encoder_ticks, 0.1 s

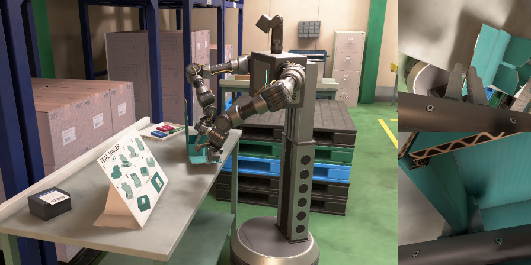R joints 84 16 -123 114 -57 -45 13, 479 -122 876, 44 6 -90, 14 98 14, 9. L joints 87 57 -117 95 -34 24 -52, 511 310 937, 6 -61 -79, -7 -79 61, 9. Torso joints 827. Base. Camera 915 1908 1589, -21 -93 -30, -97 22 -1
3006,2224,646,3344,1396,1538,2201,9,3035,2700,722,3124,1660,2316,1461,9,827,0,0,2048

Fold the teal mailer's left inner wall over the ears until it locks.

2983,2307,658,3362,1526,1521,2074,0,3020,2702,726,3111,1675,2327,1464,10,826,0,0,2048
